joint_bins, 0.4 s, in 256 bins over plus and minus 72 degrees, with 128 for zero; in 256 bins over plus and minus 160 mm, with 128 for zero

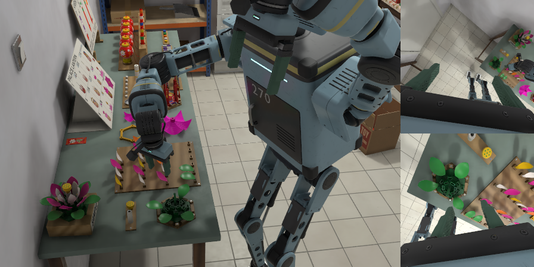R joints 88 24 -85 89 -98 96 -142, 456 -109 172, -15 -8 -99, 45 -89 1, 55. L joints -17 147 68 59 121 -115 25, 447 320 711, 21 0 -98, 0 -100 0, 110. Torso joints 496. Base. Camera 898 867 1084, -42 -69 -59, -85 52 0

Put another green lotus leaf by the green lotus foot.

111 154 131 163 114 113 213 128 128 128 128 128 128 128 128 255 128 128 128 128
